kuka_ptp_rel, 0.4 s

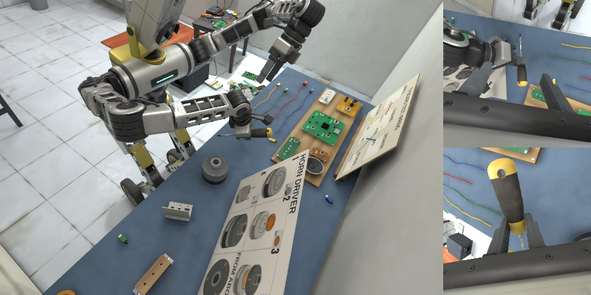R joints 112 11 -101 85 -61 59 31, 443 104 900, 4 46 -89, 63 -70 -33, 25. L joints 135 39 -106 74 -34 102 51, 419 163 1094, -13 -43 -89, -15 90 -42, 80. Torso joints 239. Base. Camera 749 -440 1538, -39 51 -77, 71 69 10

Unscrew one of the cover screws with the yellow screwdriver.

R: PTP_REL {A1 0.91, A2 17.75, A3 5.67, A4 16.05, A5 -6.85, A6 -9.86, A7 -15.30}
R: GRIP(14.0)
L: PTP_REL {A1 -0.35, A2 -10.53, A3 -6.93, A4 -10.54, A5 8.73, A6 -2.14, A7 26.30}
L: GRIP(63.6)
